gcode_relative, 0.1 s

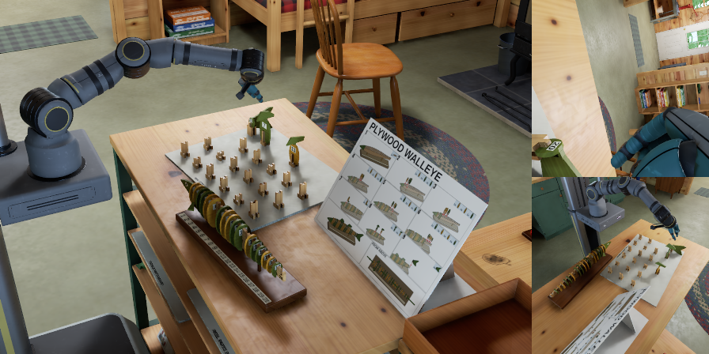R 669 73 146, 50 8 -86, -15 99 0, 13, tips 12 21 104, 13 57 105, 5 36 63. Base. Camera -122 -1644 1059, 36 76 -53, 90 -43 0

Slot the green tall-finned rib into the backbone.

G91 G1 X-0.1 Y-0.3 Z0.1 A0.0 B0.0 C0.0 S13.2
M100 (base) 0.4 -16.5 0.0
